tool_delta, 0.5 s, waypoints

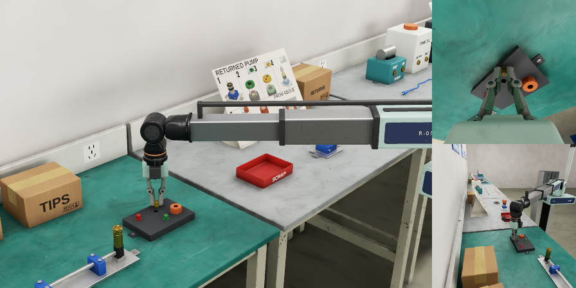R -158 905 1563, 0 100 0, 100 0 6, 10. Base. Camera 949, 1 42 91, 100 -2 0

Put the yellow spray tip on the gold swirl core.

R487495463500500500490 B500500500
